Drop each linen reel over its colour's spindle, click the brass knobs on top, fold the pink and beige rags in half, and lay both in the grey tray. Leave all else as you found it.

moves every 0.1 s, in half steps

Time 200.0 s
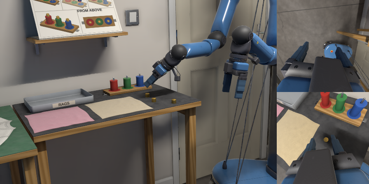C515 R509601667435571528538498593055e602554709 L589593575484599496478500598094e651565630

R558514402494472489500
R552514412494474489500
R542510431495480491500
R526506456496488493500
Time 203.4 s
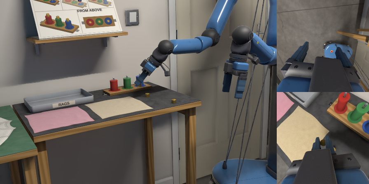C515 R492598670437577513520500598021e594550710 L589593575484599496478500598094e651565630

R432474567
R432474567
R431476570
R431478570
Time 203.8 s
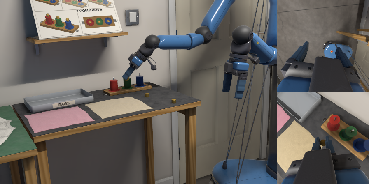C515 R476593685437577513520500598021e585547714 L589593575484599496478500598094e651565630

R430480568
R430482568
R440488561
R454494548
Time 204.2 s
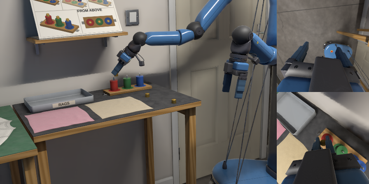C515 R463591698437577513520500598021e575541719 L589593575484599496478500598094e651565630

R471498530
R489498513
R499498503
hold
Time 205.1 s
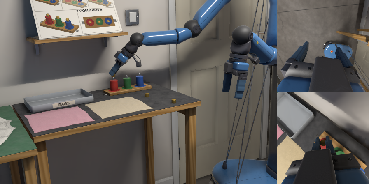C515 R459592702437577513520500598021e572538720 L589593575484599496478500598094e651565630

R500514500
hold
R500500500
hold
hold
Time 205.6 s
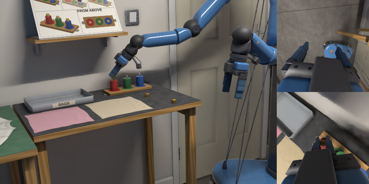C515 R459594702437576513520500598021e571537720 L589593575484599496478500598094e651565630

R500508500
R500516500
R500516500
R500520500
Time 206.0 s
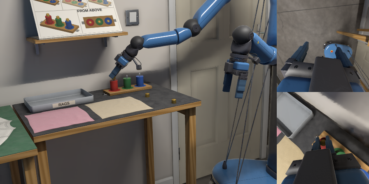C515 R459596702436576513520500598021e571537719 L589593575483599496478500598094e651565630

R501522502
R500518500
R500508500
R501498502
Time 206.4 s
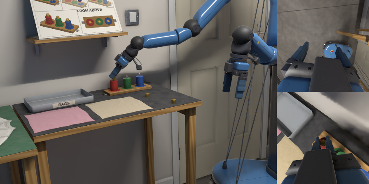C515 R459596702436576513520500598021e571537719 L589593575483599496478500598094e651565630

R500496500
hold
R500494500
hold
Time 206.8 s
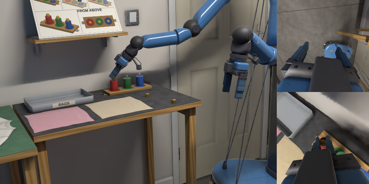C515 R459596702437577513520500598021e571537720 L589593575484599496478500598094e651565630

hold
R500496500500500500523
hold
hold
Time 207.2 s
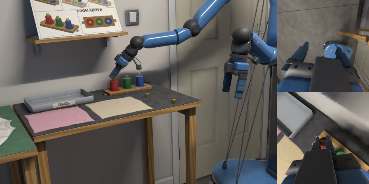C515 R459596702437577513520500598021e571537720 L589593575484599496478500598094e651565630

hold
hold
hold
R506498499
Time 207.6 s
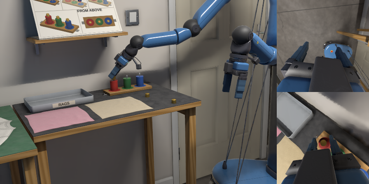C515 R459595702437577513520500598044e571537720 L589593575484599496478500598094e651565630

R521482493
R541468487500502500500
R560470476500510500500
R574482464500516500500
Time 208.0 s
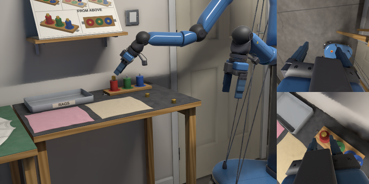C515 R469589698438577515525501597044e579544719 L589593575484599496478500598094e651565630

R580502454500520500500
R579518448502524499500
R578526446502526499500
R576530447500526500500
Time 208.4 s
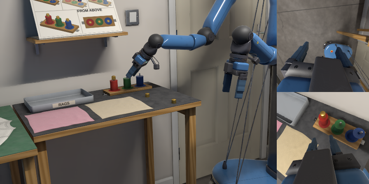C515 R487593686442577527542500591044e588549714 L589593575484599496478500598094e651565630

R576532447500526500500
R576532447500526500500
R576530447500526500500
R574528448500524500500
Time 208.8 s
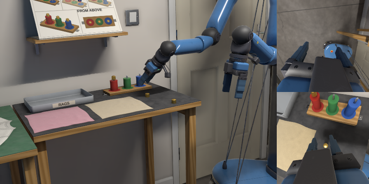C515 R504600675448576538559501581044e593549706 L589593575484599496478500598094e651565630

R559524458500520500500
R543518470499514498500
R522508486499508498500
R507502496
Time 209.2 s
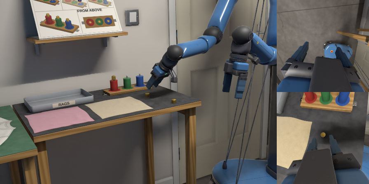C515 R511604669451576542566501575044e595547701 L589593575484599496478500598094e651565630

R500500500
hold
hold
R489518508
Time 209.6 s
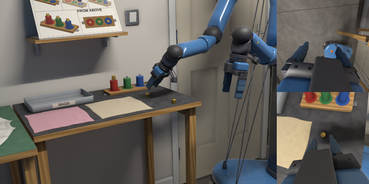C515 R511604669451577542566501575044e595547701 L589593575484599496478500598094e651565630

R478534519
R476536522
R478534519
R480530518
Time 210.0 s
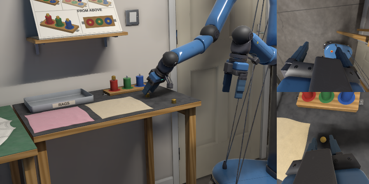C515 R506612674452577542566500575044e591545701 L589593575484599496478500598094e651565630

R483524514
R492514507
R499504503
R500500500500500500500
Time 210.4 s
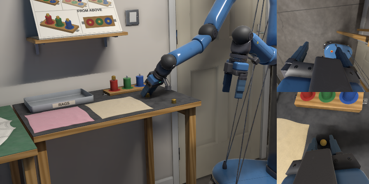C515 R504615675452577542566500575044e589543701 L589593575484599496478500598094e651565630

hold
R500498500
hold
R500500500500500500460
R500500500500500500460
R500498500500500500460
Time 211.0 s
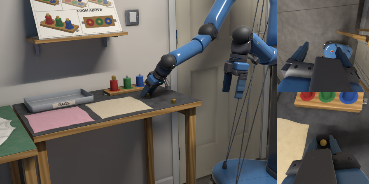C515 R504615675452577542566500575044e589543700 L589593575484599496478500598094e651565630

hold
R500500500500500500460
hold
hold
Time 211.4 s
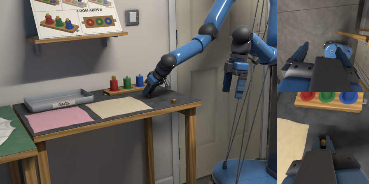C515 R504615675452577542566500575021e589543700 L589593575484599496478500598094e651565630

hold
R501496502
R497472506
R490446515
R476438536500502500500
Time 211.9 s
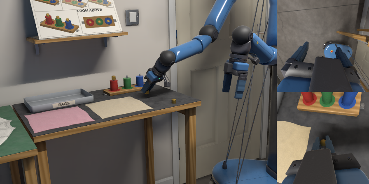C515 R503609677452577542566500575021e590545703 L589593575484599496478500598094e651565630

R462442555500504500500
R454452566502506499500
R449458569503506501500
R446462573501506502500
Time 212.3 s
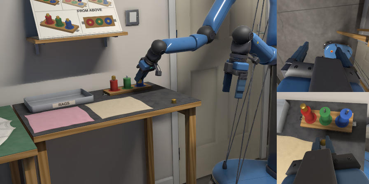C515 R493598690454577544569500573021e587546709 L589593575484599496478500598094e651565630

R447464575
R447468575500504500500
R450474571500506500500
R458484560
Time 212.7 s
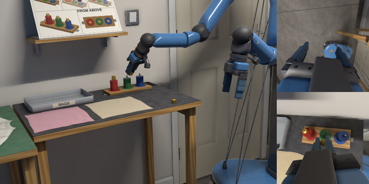C515 R482591707455577546572500570021e580543715 L589593575484599496478500598094e651565630

R469496544500502500500
R483498523
hold
hold
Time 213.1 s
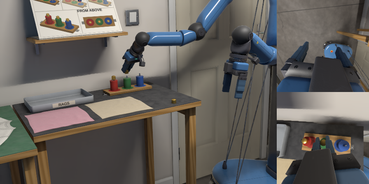C515 R477591713456577546572500569021e577542717 L589593575484599496478500598094e651565630

hold
hold
hold
R500510500
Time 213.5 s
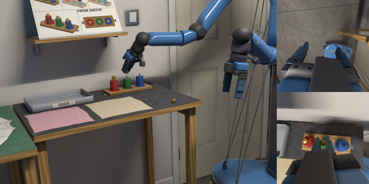C515 R477591713456577546572500569021e577542717 L589593575484599496478500598094e651565630

R501518502
R500516500
R502514499
hold
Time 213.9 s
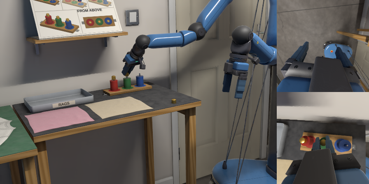C515 R478594713456577546572500569021e577542717 L589593575484599496478500598094e651565630

hold
R500500500
hold
R500500500
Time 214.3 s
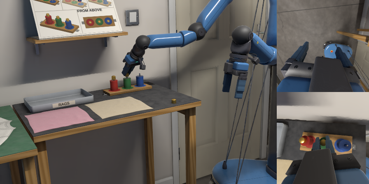C515 R478595713456577546572500569021e577542717 L589593575484599496478500598094e651565630

R500506500
R500514500
R500516500
R501520502500500500500
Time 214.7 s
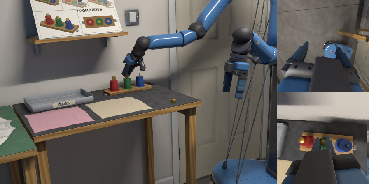C515 R478596713455576547572501569021e577541716 L589593575483599496478500598094e651565630

R501522502
R501518502
R501508502
R501498502
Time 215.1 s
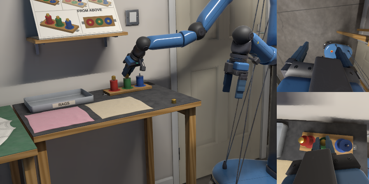C515 R478596713455576547572500569021e577541716 L589593575484599496478500598094e651565630

R501496502
hold
hold
R500496500500500500523
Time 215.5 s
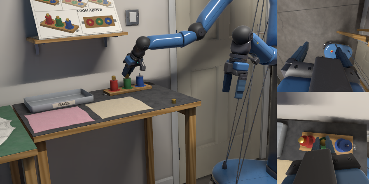C515 R478596713456577546572500569021e577542717 L589593575484599496478500598094e651565630

hold
hold
hold
hold
hold
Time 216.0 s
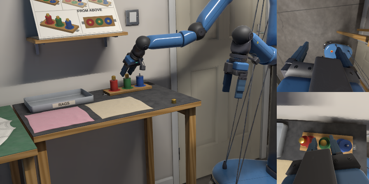C515 R477595713455577546572500569044e577542717 L589593575484599496478500598094e651565630

hold
hold
R510492492
R523474476
R538468456
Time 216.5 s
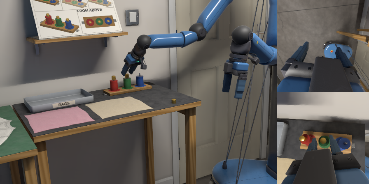C515 R480593710456577546572500569044e579543716 L589593575484599496478500598094e651565630

R551472443500498500500
R561486432499496498500
R564498426499496498500
R563510424499496498500
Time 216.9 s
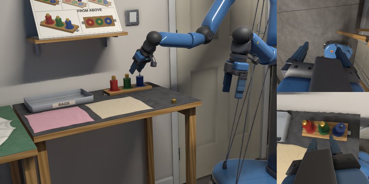C515 R493589696455577544570500571044e587547712 L589593575484599496478500598094e651565630

R563514424498494496500
R564516426498494496500
R563518424498496496500
R563520424498496496500
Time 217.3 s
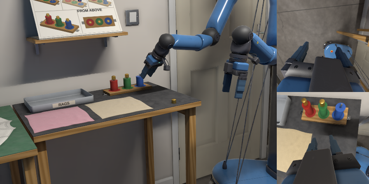C515 R505592681454579542568500574044e594549706 L589593575484599496478500598094e651565630

R563520424499494498500
R564520426499494498500
R564520426498494496500
R563520424496494497500
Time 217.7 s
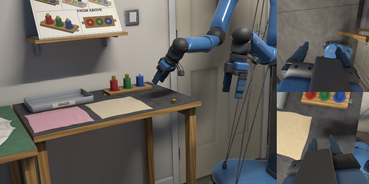C515 R521597662454580539564499577044e599548700 L589593575484599496478500598094e651565630

R563520424496494497500
R563520424
R563520424498496496500
R555516433498494496500
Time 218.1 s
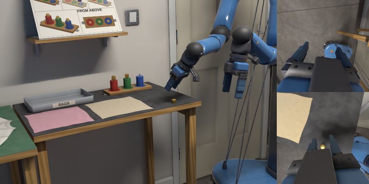C515 R535602645454581536561500579044e603545691 L589593575484599496478500598094e651565630

R543512449
R528508468497498499500
hold
R502500499
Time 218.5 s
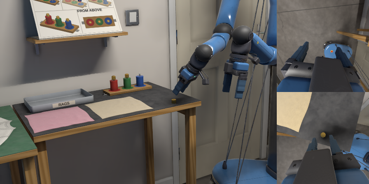C515 R542604637454582534560500580044e605542687 L589593575484599496478500598094e651565630

hold
hold
R500500500
hold
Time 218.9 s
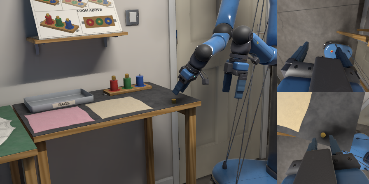C515 R542604637454582534560500580044e605542687 L589593575484599496478500598094e651565630

R496508505
R485524510
R478536514
R479536516
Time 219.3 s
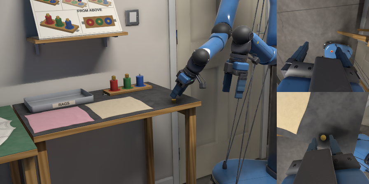C515 R538610640454582534560500580044e604542687 L589593575484599496478500598094e651565630

R483532514
R483528511500498500500
R489518508
R496508505
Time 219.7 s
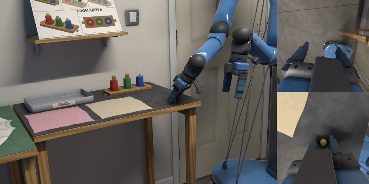C515 R535615642454582534559500581044e601540686 L589593575484599496478500598094e651565630

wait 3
R500498500500500500460
R500498500500500500460
R500500500500500500460
hold
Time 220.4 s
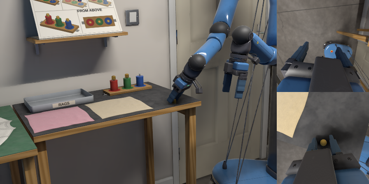C515 R535615642454582534559500581044e601540687 L589593575484599496478500598094e651565630

hold
R500498500500500500471
hold
hold
